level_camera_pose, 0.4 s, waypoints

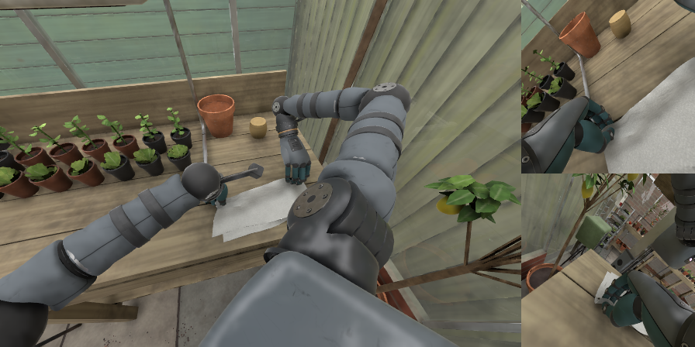R 122 442 352, 5 98 -17, 31 -18 -93, 0, tips 16 45 121, 21 58 125, 4 59 123, -12 56 122, -28 57 109. L -110 441 260, 5 99 -12, 31 -13 -94, 0, tips 17 -46 121, 21 -59 125, 4 -57 123, -12 -55 122, -28 -57 109. Camera 466, 0 77 64, 100 0 0
R530610338505598483531482407000t500500500i500500500m500500500r500500500l500500500 L473610315505599488531487406000t500500500i500500500m500500500r500500500l500500500

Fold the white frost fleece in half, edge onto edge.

R532603331506598481529480406000t502510496i499492497m500498499 L474603309504599485529485406000t500491496i499508497
